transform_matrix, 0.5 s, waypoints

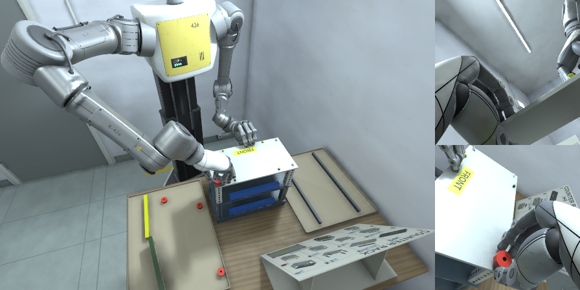R 617 -146 276, 0 0 -100, 45 90 0, 22, tips 15 31 134, 26 70 136, 7 68 135, -11 46 60. L 535 32 270, 97 -24 -9, -9 2 -100, 25, tips 11 -2 133, 22 -43 120, 5 -44 116, -11 -43 113. Base. Camera 1001 -354 871, -62 34 -71, 50 87 -2
right matrix: -0.895 0.446 0.001 0.617 0.446 0.895 0.001 -0.146 -0.001 0.001 -1.000 0.276; gripper: 0.022; thumb: 0.015 0.031 0.134; index: 0.026 0.070 0.136; middle: 0.007 0.068 0.135; ring: -0.011 0.046 0.060
left matrix: -0.244 -0.092 0.965 0.535 -0.970 0.021 -0.243 0.032 0.002 -0.996 -0.095 0.270; gripper: 0.025; thumb: 0.011 -0.002 0.133; index: 0.022 -0.043 0.120; middle: 0.005 -0.044 0.116; ring: -0.011 -0.043 0.113
base: 0.000 0.000 0.000

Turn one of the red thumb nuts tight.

right matrix: -0.879 -0.477 0.003 0.618 -0.477 0.879 0.004 -0.146 -0.005 0.002 -1.000 0.279; gripper: 0.035; thumb: 0.014 0.026 0.134; index: 0.025 0.075 0.136; middle: 0.007 0.076 0.135; ring: -0.011 0.044 0.068
left matrix: -0.243 -0.092 0.966 0.535 -0.970 0.020 -0.243 0.032 0.003 -0.996 -0.094 0.269; gripper: 0.024; thumb: 0.010 -0.001 0.134; index: 0.021 -0.042 0.120; middle: 0.005 -0.043 0.116; ring: -0.011 -0.036 0.113
